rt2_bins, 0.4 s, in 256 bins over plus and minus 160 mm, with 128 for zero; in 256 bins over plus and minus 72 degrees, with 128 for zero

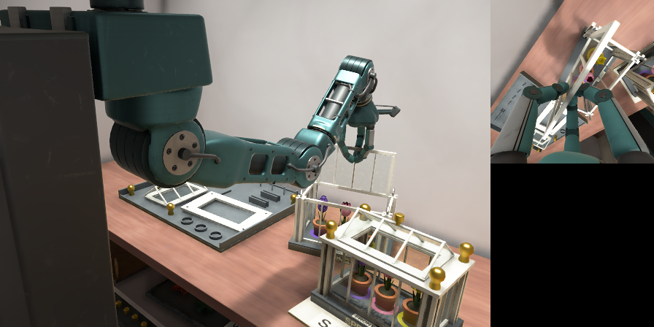R 691 -42 238, 6 -1 -100, -98 -19 -6, 2, tips 0 -15 152, 5 3 151, -6 4 153. Base. Camera -274 -434 573, 74 58 -34, 62 -78 2

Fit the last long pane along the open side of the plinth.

0 127 129 88 128 128 128 255 128 128 128 128 128 128 128 128 128 128 128 128
